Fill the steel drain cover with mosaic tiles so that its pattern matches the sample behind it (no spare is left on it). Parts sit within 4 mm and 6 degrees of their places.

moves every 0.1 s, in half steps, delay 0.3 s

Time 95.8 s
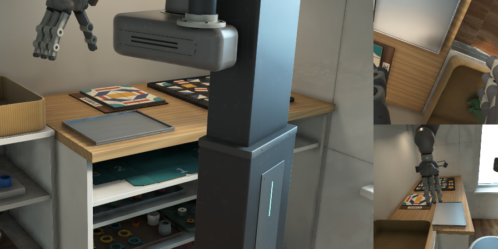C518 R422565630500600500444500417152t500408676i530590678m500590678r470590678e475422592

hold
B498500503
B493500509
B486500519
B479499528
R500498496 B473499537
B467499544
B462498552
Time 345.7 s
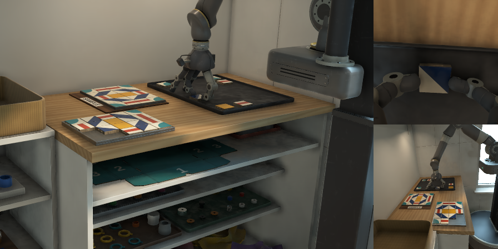C518 R517621720501600500438501579041t500465658i530616664m500530659r470616664e555471677

Rt500506498i500492505
R502502498m500492498r500496503
R502502498t500507498i500493504m500490497
R502500498i500492505m500489496
Rt500508498i500492505m500488496
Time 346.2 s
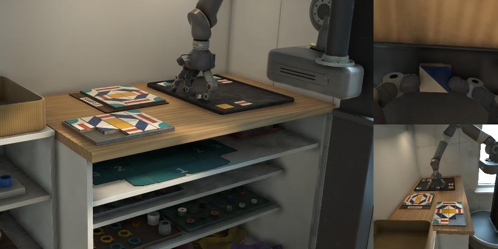C518 R517620720500600500438500579041t500465658i530611667m500530660r470613666e556471677

R502498498t500508497i500492505r500497502
R500496500
R500490500i500492505m500488495r500497502
R500484500i500492505r500496502
R500480500i500492504
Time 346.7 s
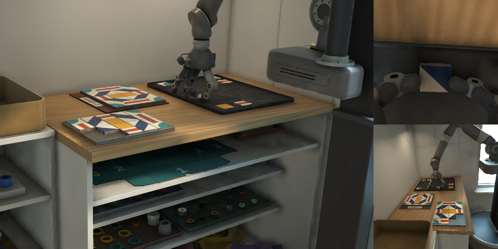C518 R517620720500600500438500579041t500466658i530607670m500530661r470610669e556470677

R500478500i500496502r500497502
R498476496500502500500i500498501r500495503
R495474487500504500500i500498501
R487472474500510498500r500498501
R477474459502516498500r500499500
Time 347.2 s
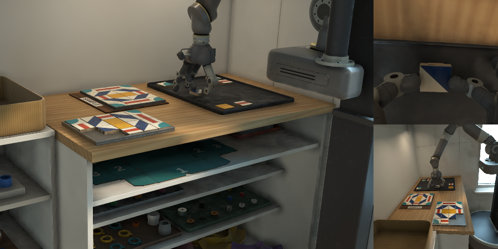C518 R517614720501600500439501579041t500466658i530597676m500530661r470604672e557467675

R467476440504524500500
R461478421504532500500i500499500r500498501
R454480410504534498500r500496502
R452486410504534498500
R454490410504536498500
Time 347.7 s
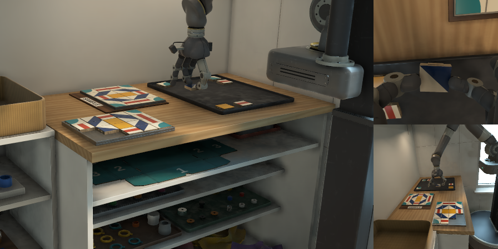C518 R510607706501600502455499589041t500466658i530595677m500530661r470601674e554461662

R454494410502536498500
R452496410502534496500
R452500410504534496500
R454500410504536498500
R454500410504536498500
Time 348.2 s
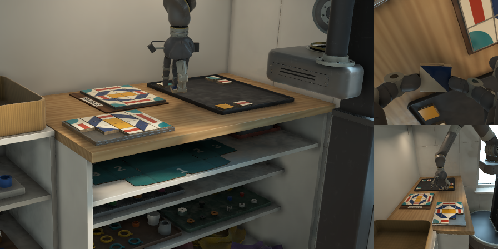C518 R497605681504600505488496599041t500466658i530594676m500530661r470597676e544459642

R454502412502536496500
R452502410502536496500
R452502410502534498500
R454502410502534498500
R454506410502536496500
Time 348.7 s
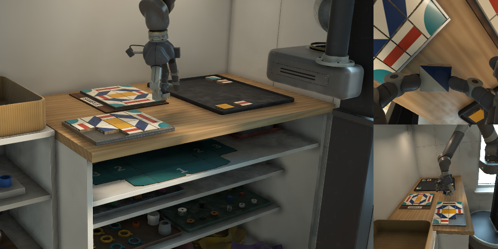C518 R484605656509599506522492597041t500466658i530594676m500530661r470597676e536462623

R452510410502536496500
R452516410502534496500
R454518412500536496500
R456518416500534496500
R459520423500530498500
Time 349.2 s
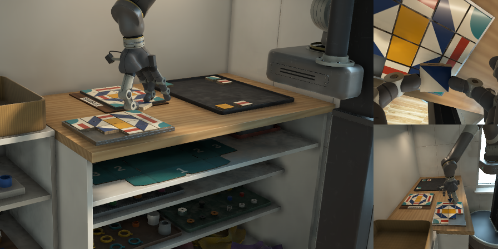C518 R471607631514599505553488584041t500466658i530594676m500530661r470597676e529471606

R466520434500526498500
R474518449500522498500
R480516463498516500500
R489514477498510500500
R493510487
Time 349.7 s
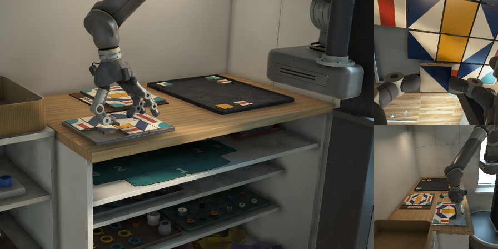C518 R460613611519598502574485565041t500466658i530594676m500530661r470597676e523483596

R497508494
R500504498500500502500
hold
R500498502500502500500
hold
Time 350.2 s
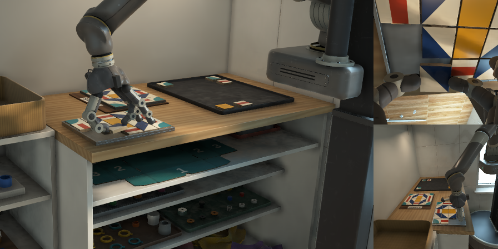C518 R458616607519598500577485562041t500466658i530594676m500530661r470597676e522487594

hold
R502500502
R502502504498500502500
R502506502
R502510502
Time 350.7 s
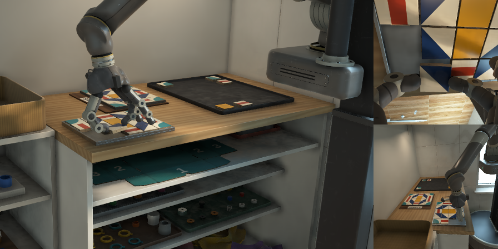C518 R458616608519598500578485561041t500466658i530594676m500530661r470597676e522487595

R502512500
R500510500
hold
R500502502502500500500
R500504502505500505500
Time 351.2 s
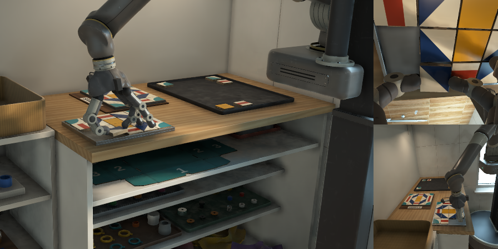C518 R458618608518598499578486561041t500466658i530595676m500530661r470597676e521488595

R500504500509498509500
R502504498511498509500
R502504500509498509500
R502502500505498507500
R504500502
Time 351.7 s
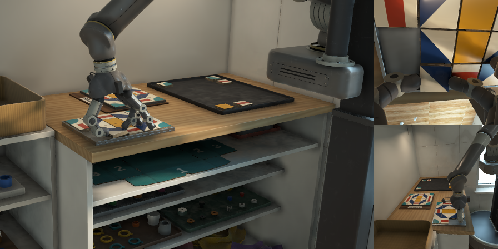C518 R458619608514599506578485561041t500466658i530596676m500530661r470597676e523487591

hold
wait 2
Rt500504499m500493498
Rt500499500i500501500m500499500
Rt500498500i500500501m500502500
Rt500497500i500499500m500503500
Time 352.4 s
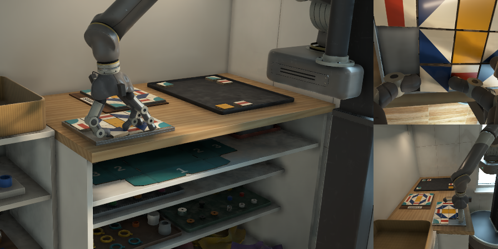C518 R459619608511599509578486561041t500466658i530595676m500530661r470597676e524486589

Rt500496501i500499500m500505500
Rt500497500i500500499m500504500
Ri500499500
hold
R500498500
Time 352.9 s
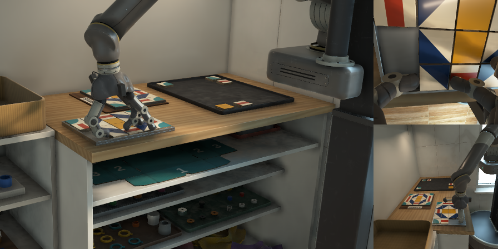C518 R459619609511599509578486561048t500462659i530596675m500534661r470597676e524486589

R500496500
R500492500i500498501
R500488500i500505498r500505497
R505482505t500501500i500514493r500516491
R513476512i500517491r500520488
R523472525i500516490r500518487e516464518
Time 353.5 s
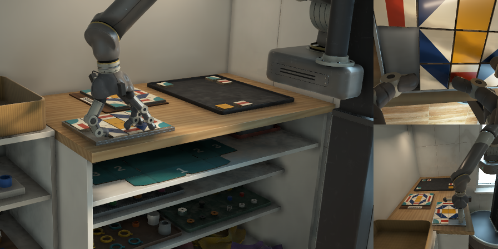C518 R459618608511599509578486561050t500461659i530595676m500535661r470597676e525485589

R538472539498500502500t500501500i500515489r500511491
R556474557i500512491r500509492
R574476573498500502500i500508493r500507494
R583480582498500502500
R586482587498500502500i500501499r500505496
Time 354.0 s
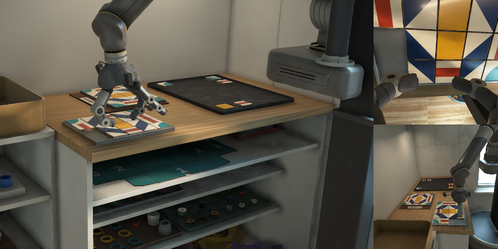C518 R464612614510599508578487561050t500462659i530616664m500535661r470617664e528477592

R585486585498500502500i500503497
R585492585498500502500i500503497r500502498
R585494585498500502500i500505496
R585496585
R585498585500500502500i500505496
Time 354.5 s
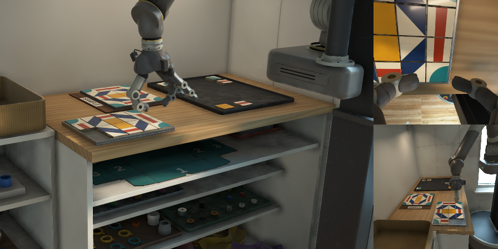C518 R488607638507600505578491562049t500462659i530621660m500535661r470624657e540459609

R585500585498500502500
R585500585498500502500
R585500585498500502500
R585504585498500502500
R583508584500500502500
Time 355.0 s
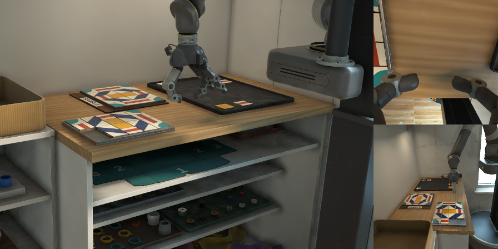C518 R512606661504600503578495562049t500462659i530624657m500535661r470625657e548452626

R585512585500500502500
R585514585498500502500
R581516582498500502500
R574518575498500502500
R563518564500500502500
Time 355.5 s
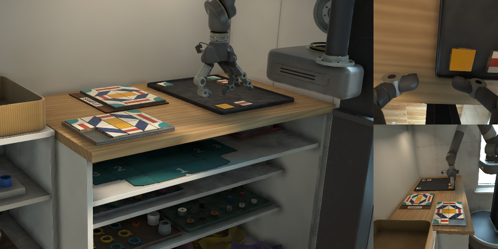C518 R533608682502600501578498563049t500462659i530625657m500535661r470625657e555451642

R550518550500502502500
R536516534
R521514523500500500500
R513510512
R505506505
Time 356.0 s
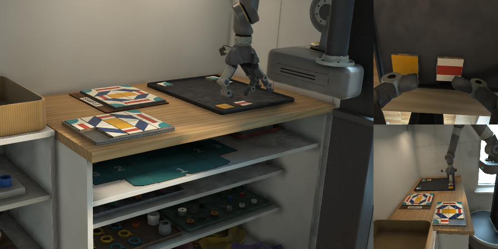C518 R553613702499600499578501562049t500462659i530625657m500535661r470625657e565455664

R502504502
R500502500
hold
hold
R502508500
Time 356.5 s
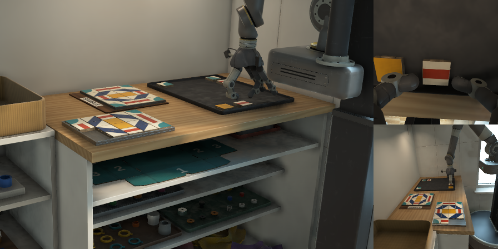C518 R556615705499600499578501563049t500462659i530625657m500535661r470625657e565456666

R502516498
R502520498
R502520498
R500516498
R500510500
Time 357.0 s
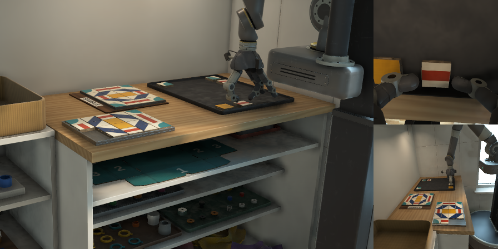C518 R556618704500600499578501563049t500462659i530625657m500535661r470625657e565458668

hold
hold
R500500500
hold
Rt500504499m500496499
Rt500505499m500495499
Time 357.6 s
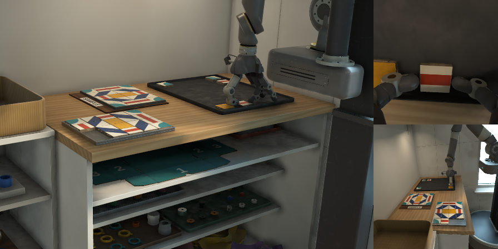C518 R556621704499600499578501563049t500463659i530625657m500535661r470625657e564459670

hold
Rt500498500m500499500
Rt500499500i500498502m500496498r500498501
Rt500501500i500496504m500495498r500495505
Rt500502499i500495505r500493506
Ri500495504r500493506
Ri500496503r500494504
Rt500502499r500496503
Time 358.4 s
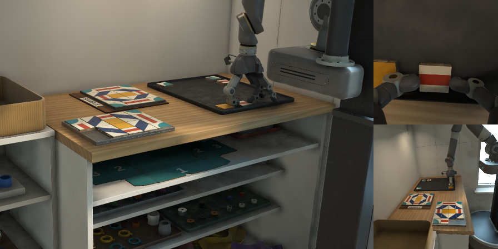C518 R556621704499600499578501563042t500465658i530623659m500530659r470622659e564459670

Ri500501499r500496503
R500500500500500502500r500496503
Rm500497500
Rt500504499m500495500
R498498498t500505499i500501499m500494499r500495503
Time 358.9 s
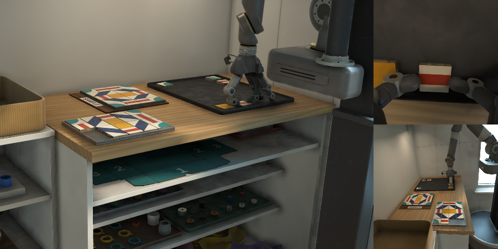C518 R556621704500600500578501563042t500465658i530615665m500530659r470615665e565459670

Rt500506498i500500499m500493498r500494504
R500498500t500506498i500499500m500491497r500493504
R500494500t500507498m500490497r500492505
R500492500i500501500m500489496r500492505
R500488500i500501499m500488496r500492505
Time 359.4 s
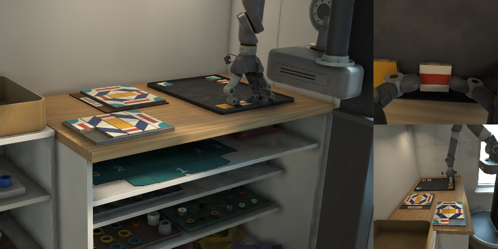C518 R556620704499600500578501563041t500465658i530612667m500530660r470612667e565459670

R500482500t500508497i500500499m500488495r500492504
R500478500i500497502r500494503
R498476500i500493504r500495502
R493474495500498500500i500492505r500496502
R484474486500494500500i500495503
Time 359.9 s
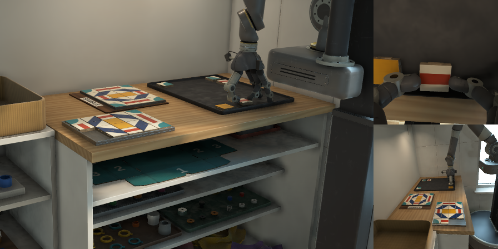C518 R556617704499600499578501563041t500466658i530609669m500530661r470600674e566456667

R469474474502488498500i500496502r500498501
R454476460502480498500
R434478446502474498500
R421480434504470500500i500497501
R416482430504468500500
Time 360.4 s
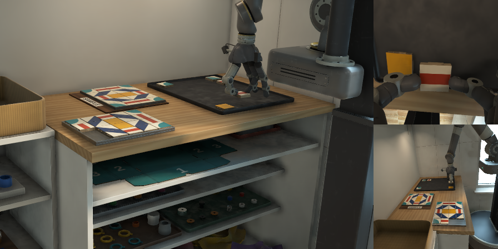C518 R551610700499600500573500568041t500466658i530601674m500530661r470595676e565451657

R418488430504468500500i500497501
R417492432504466500500i500497501
R415494432504466500500
R416498430502468500500
R418500430502468502500
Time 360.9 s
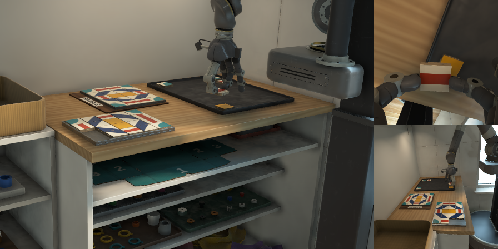C518 R529605682499600504550497586041t500466658i530597676m500530661r470595676e558449641

R417500432504468502500e478510467
R418500430504468502500e476512467
R418500430504466502500
R418502430504466502500
R417502432502468504500
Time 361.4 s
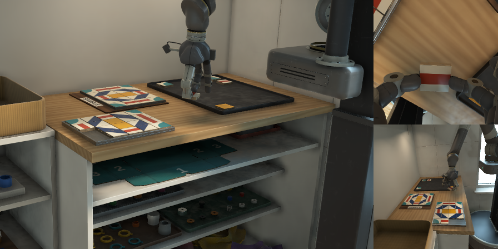C518 R506605663497600507521494598041t500466658i530595676m500530661r470595676e550451629

R417500432502468504500
R419502432504468504500
R418504430504468504500
R416508430502466504500
R417512432502466504500
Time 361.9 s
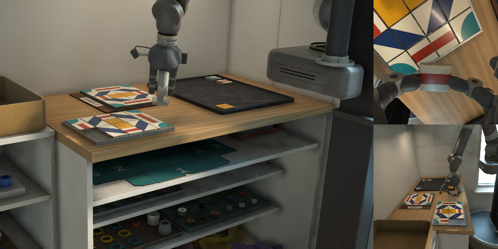C518 R482605644492599508489491599041t500466658i530595676m500530661r470595676e542457620

R419516432502468504500
R419518432502468504500
R425518437502470504500
R432518444501472506500
R445518455499478506500
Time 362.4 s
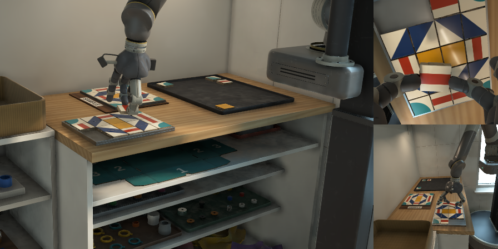C518 R459609624487599507459488590041t500466658i530595676m500530661r470595676e532467613

R460518467500484504500
R472516479500490502500
R484512486500494502500
R493508493500496502500
R498504498
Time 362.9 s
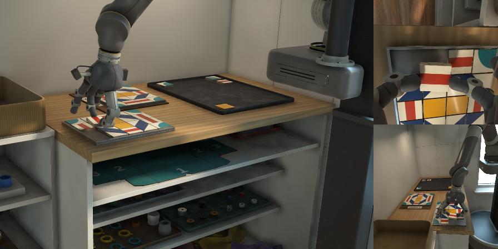C518 R443614611483598505441486579041t500466658i530595676m500530661r470595676e525477610

hold
hold
hold
hold
hold
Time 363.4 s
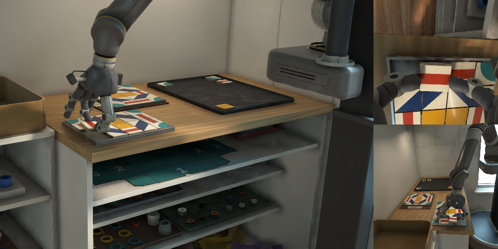C518 R441616610482598504439485578041t500466658i530595676m500530661r470595676e524478610

R498502502
R498506502498498500500
R500510502
R500510502
R500508500
R500506500
hold
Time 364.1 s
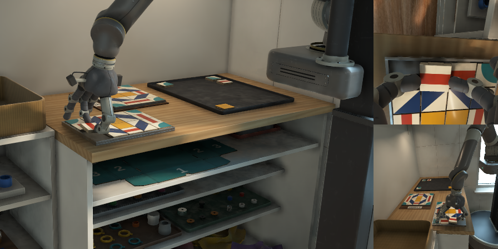C518 R441617610482598504439486578041t500466658i530595676m500530661r470595676e523479611

R502502502502500498500
R502502502505502495500
R500504500507502491500
R500504498508502487500
R498504498507502489500
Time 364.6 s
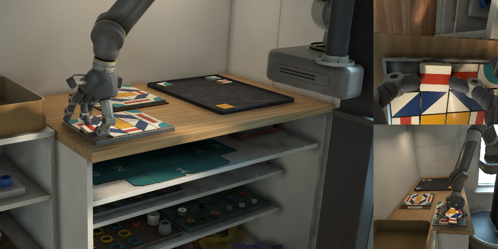C518 R441618610483598505438485577041t500466658i530595676m500530661r470595676e522480609

R498502502505500493500
hold
R498500504500500500500
hold
hold
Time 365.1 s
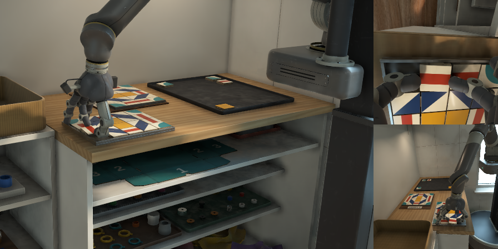C518 R441619610492599511438486577041t500466658i530595676m500530661r470596676e520485606

R500500500
Rt500506498m500491497
Rt500502499m500497499
Rt500499500m500501500
Rt500498500m500502500
Rt500496500m500504500
Rt500496501m500505500
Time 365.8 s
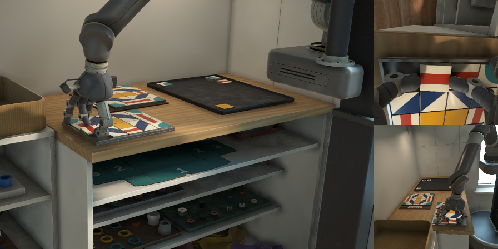C518 R441619611491599512438485577041t500465658i530595676m500530661r470596676e520485605

Rt500497500
hold
Rt500499500
R500498500
R500494500
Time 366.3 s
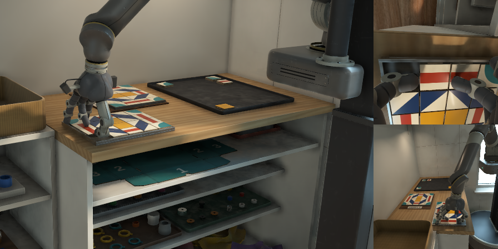C518 R441619611491599512438486577050t500461658i530595676m500535661r470595676e520485605

R500490500
R502484502t500501500i500510495r500510495
R505478511500498500500i500519489r500517491
R507474523500494500500t500502500i500520488r500517490
R513472542498486498500i500518488r500516489
R519474563498480498500i500511492r500513490
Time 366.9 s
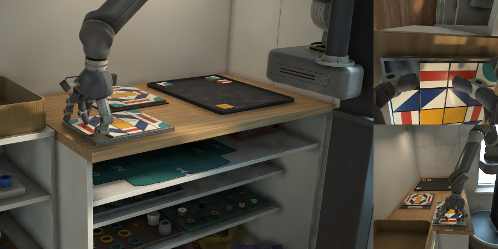C518 R441616611491599511438486577051t500461659i530600674m500535661r470600674e522482606

R524476587498474498500i500508494r500510492
R530478604496466498500r500506495
R533482613496464498500
R533486615498466498500i500501499
R531490612498466496500
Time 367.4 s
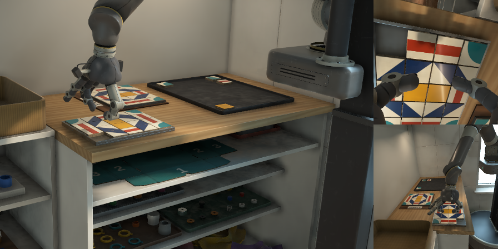C518 R446609628490599509425487564049t500463659i530623659m500535661r470622659e527474622

R531494612498464496500
R533496615498464496500
R533498613498466496500
R531498612498466496500
R531500612498464496500
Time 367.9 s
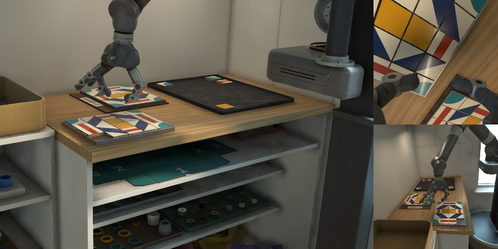C518 R455606659491600504407490535049t500463659i530624657m500535661r470624657e534471646

R531498612500464498500
R531500610500466498500
R531500612500466496500
R531500612500464496500
R531500612500464498500
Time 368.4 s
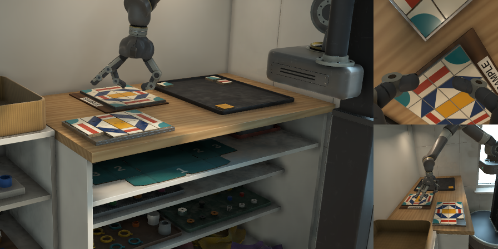C518 R464606690494600500400494501049t500463659i530625657m500535661r470624657e541475666

R533502611500464498500
R531506610502464496500
R529512610502466496500
R531514612502466498500
R533516611502466498500
